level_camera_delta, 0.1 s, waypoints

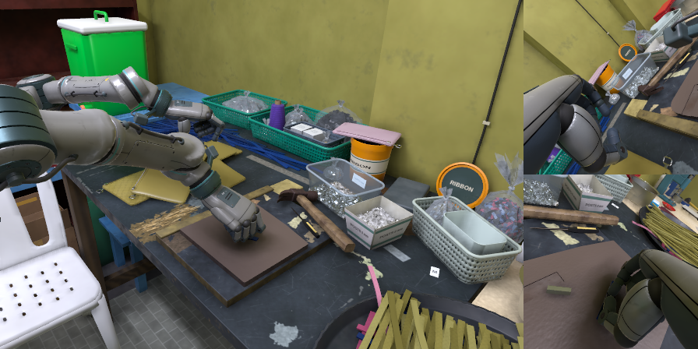R -26 481 657, 9 98 18, 91 0 -41, 0, tips 18 38 104, 20 54 103, 7 33 73, -8 29 66, -17 31 59. L -119 357 857, 35 93 13, -92 37 -13, 6, tips 17 -30 104, 18 -65 105, 6 -36 87, -9 -32 79, -18 -32 70. Camera 511, 1 45 89, 100 -2 0

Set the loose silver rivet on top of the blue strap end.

R500503500500500500500t500504498i501496498m500500500r500500498l501500501 L500500499500500500501t500500500i500499500m500501500r500500500l500500500
